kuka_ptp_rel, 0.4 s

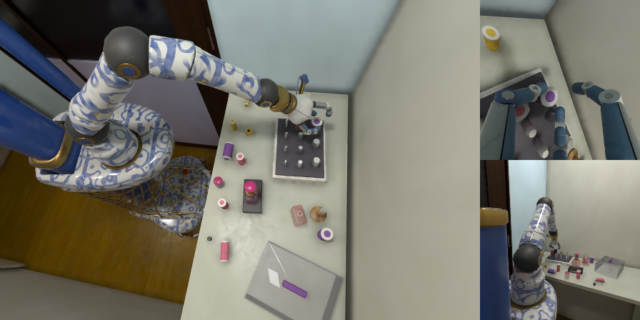R joints -7 43 0 89 4 3 56, 755 86 125, 71 9 -70, 45 -82 35, 46, tips 0 -31 147, 26 15 147, -27 16 147. Torso joints 525. Base. Camera 578 -327 831, -11 35 -93, 99 3 -10

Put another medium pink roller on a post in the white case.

PTP_REL {A1 6.42, A2 -9.05, A3 1.87, A4 3.21, A5 3.81, A6 11.53, A7 1.04}
GRIP(46.0)
